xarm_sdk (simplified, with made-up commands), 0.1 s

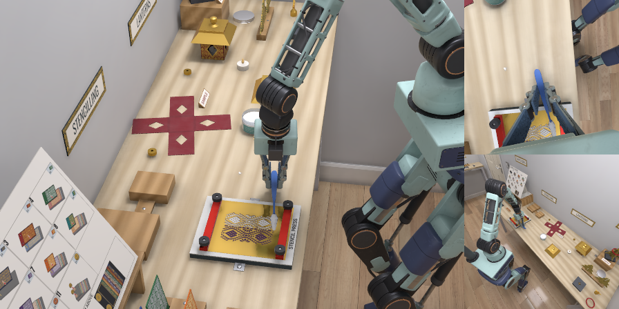R 453 69 45, -3 -17 -98, -98 21 -1, 14. Base. Camera 739 1319 1157, -11 -77 -63, -99 17 -3
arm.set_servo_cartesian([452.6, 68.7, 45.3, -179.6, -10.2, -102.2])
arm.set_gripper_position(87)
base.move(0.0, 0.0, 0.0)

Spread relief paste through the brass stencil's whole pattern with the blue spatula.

arm.set_servo_cartesian([451.4, 68.0, 47.3, -179.7, -10.7, -102.1])
arm.set_gripper_position(38)
base.move(0.0, -0.2, 0.0)
